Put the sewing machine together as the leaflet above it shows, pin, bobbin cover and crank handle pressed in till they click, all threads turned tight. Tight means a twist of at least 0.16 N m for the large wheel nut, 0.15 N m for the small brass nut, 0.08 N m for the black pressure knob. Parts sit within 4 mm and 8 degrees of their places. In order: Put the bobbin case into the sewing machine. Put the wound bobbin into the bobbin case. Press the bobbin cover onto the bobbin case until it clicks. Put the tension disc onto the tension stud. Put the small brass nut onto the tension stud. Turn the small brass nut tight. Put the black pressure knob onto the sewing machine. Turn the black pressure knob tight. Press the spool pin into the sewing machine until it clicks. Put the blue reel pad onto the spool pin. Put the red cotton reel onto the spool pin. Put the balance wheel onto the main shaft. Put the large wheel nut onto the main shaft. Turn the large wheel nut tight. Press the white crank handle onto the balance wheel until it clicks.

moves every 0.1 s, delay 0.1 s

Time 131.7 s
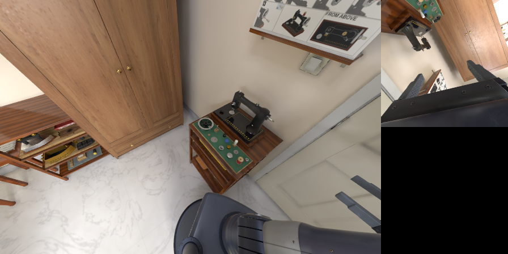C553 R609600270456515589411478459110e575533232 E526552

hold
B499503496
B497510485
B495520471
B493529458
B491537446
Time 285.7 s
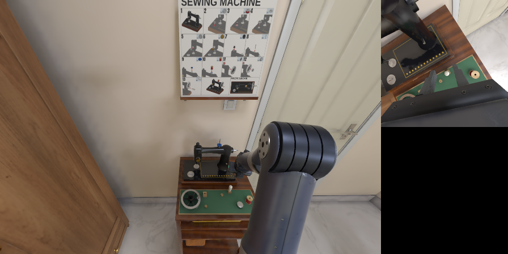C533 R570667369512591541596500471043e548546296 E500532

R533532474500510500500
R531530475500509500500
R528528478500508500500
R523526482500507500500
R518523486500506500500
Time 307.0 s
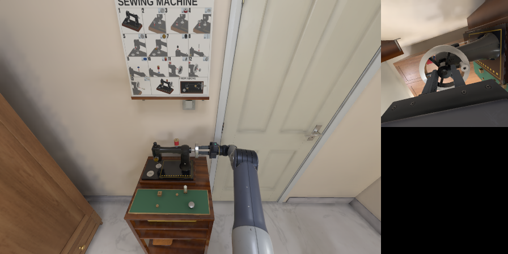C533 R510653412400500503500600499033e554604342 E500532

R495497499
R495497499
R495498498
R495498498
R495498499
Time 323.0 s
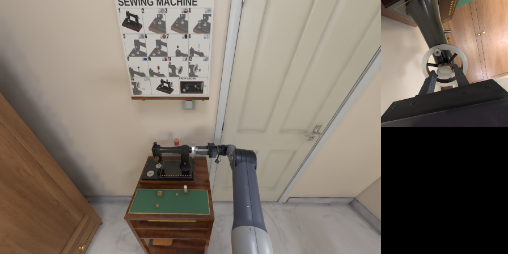C533 R509653412400500502498514401043e553605343 E500532

R500499499559500499500
R500499499559500500500
R500499499559500500500
R500499499559500499500
R501499498559500499500
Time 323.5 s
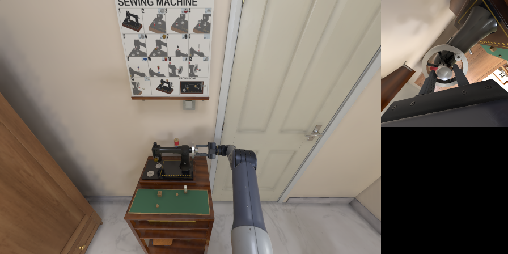C533 R509653412400500502499595469043e553605343 E500532

R501499498558500500500
R500499499559500500500
R500499499560500499500
R500499499560500499500
R500499499558500500500
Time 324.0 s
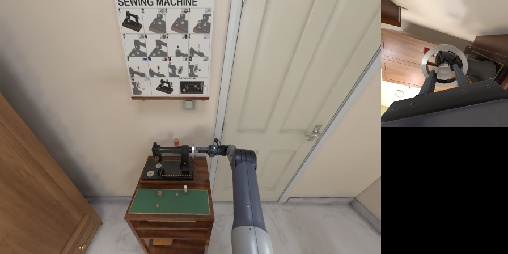C533 R509653412400500502502571570043e553604343 E500532

R500500499560500500500
R500499499559500499500
R500499499558500499500
R500499499558500500500
R500500499560500500500
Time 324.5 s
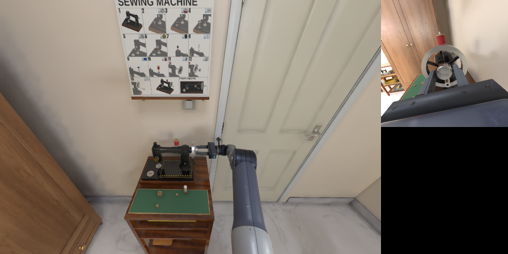C533 R509653412400500502502469595043e553605343 E500532

R501499499550501500500
R501499499527501500500
hold
hold
R500499499500500500488
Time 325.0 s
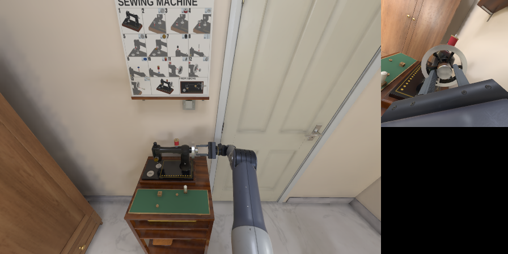C533 R509653412400499502502429571043e553605343 E500532

hold
hold
hold
R500499499498500500500
R499499499480500500495
R499499499457499500500
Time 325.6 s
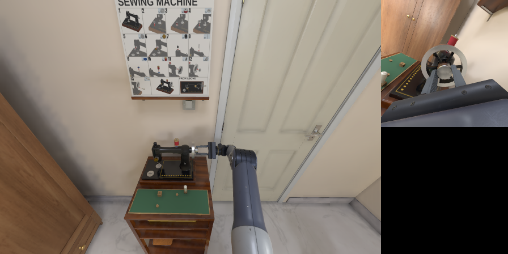C533 R509653412400500502502432574035e553604343 E500532

R498499499444499500500
R498499499441500500500
R499499499441500500500
R499499500441500501500
R499499500442500501500
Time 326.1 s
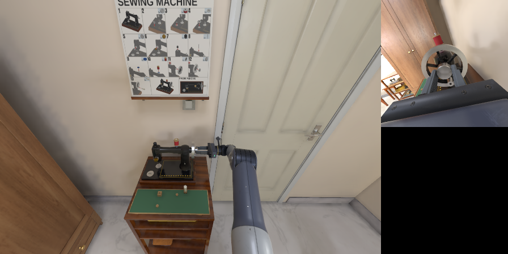C533 R509653412400500502502531595035e553604343 E500532

R498499500442500501500
R498499500441500501500
R498499500441500501500
R499499500440500501500
R499499500441500500500
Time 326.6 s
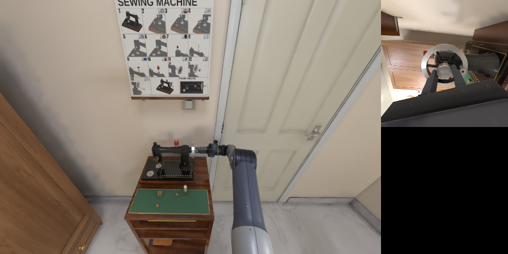C533 R509653412400500502500599515035e553605343 E500532

R499499500442500500500
R498500500441500501500
R498500500441500500500
R498500500441500500500
R498500500441501500500
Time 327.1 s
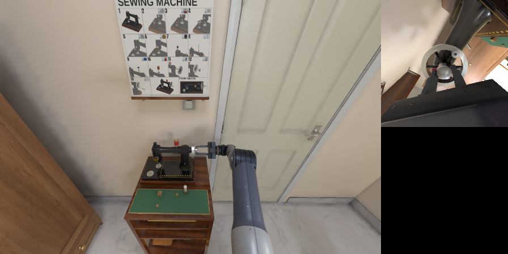C533 R509653412400500502499558418035e553605343 E500532

R499500500442500500500
R499500500440500500500
R499500500440500500500
R498500500441500500500
R498500499441500500500
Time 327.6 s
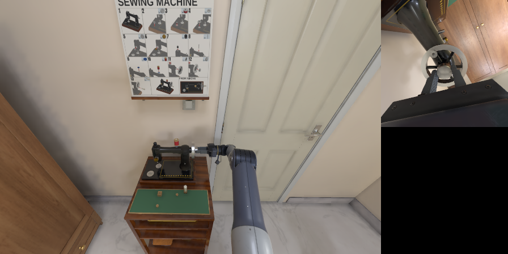C533 R509653412400500502499453412035e553605343 E500532

R498500499442500500500
R499500499441500500500
R499500499441500500500
R499500499442500500500
R499499499461500500500
